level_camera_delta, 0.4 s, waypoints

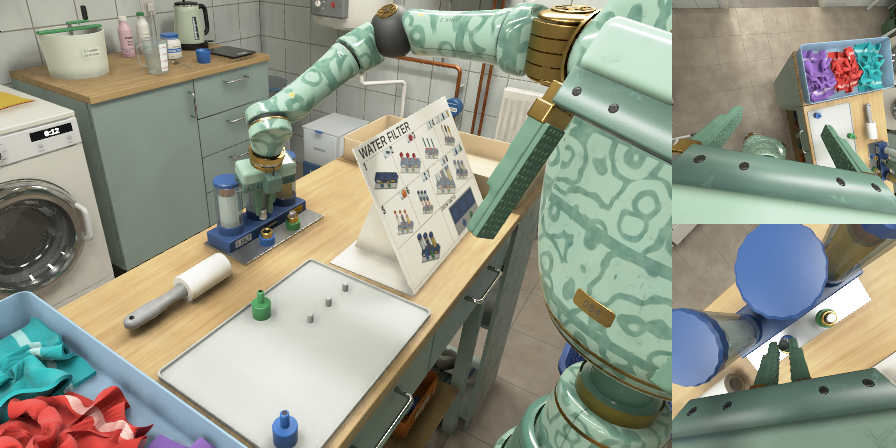R -139 507 920, -12 96 24, 86 -1 50, 14. L 129 155 210, -41 91 -10, -52 -13 84, 110. Base. Camera 598, 1 51 86, 100 -3 0

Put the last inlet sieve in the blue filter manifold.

R504506494500500500496 L500500500
